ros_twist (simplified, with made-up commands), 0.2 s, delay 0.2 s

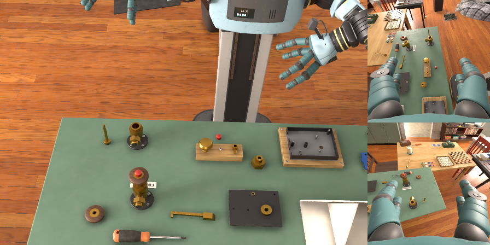R 398 -429 448, 80 -25 -54, -22 -97 13, 112, tips 19 -66 131, 19 66 131, -19 66 131, -19 -66 131. L 481 55 363, 6 -81 -59, -99 1 -11, 112, tips 19 66 131, 19 -66 131, -19 -66 131, -19 66 131. Base. Camera 1370 -155 1159, -64 -4 -77, -8 100 1

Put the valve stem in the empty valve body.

right_twist: {linear: {x: 0.019, y: -0.022, z: -0.064}, angular: {x: 0.00, y: 0.05, z: 0.09}}
right_gripper: {position: 0.092}
right_thumb: {thumb_x: 0.000, thumb_y: 0.055, thumb_z: 0.000}
right_index: {index_x: 0.000, index_y: -0.055, index_z: 0.000}
right_middle: {middle_x: 0.000, middle_y: -0.055, middle_z: 0.000}
right_ring: {ring_x: 0.000, ring_y: 0.055, ring_z: 0.000}
left_twist: {linear: {x: 0.000, y: 0.000, z: 0.000}, angular: {x: 0.00, y: 0.00, z: 0.00}}
left_gripper: {position: 0.112}
left_thumb: {thumb_x: 0.000, thumb_y: 0.000, thumb_z: 0.000}
left_index: {index_x: 0.000, index_y: 0.000, index_z: 0.000}
left_middle: {middle_x: 0.000, middle_y: 0.000, middle_z: 0.000}
left_ring: {ring_x: 0.000, ring_y: 0.000, ring_z: 0.000}
cmd_vel: {linear: {x: 0.000, y: 0.000}, angular: {z: 0.00}}
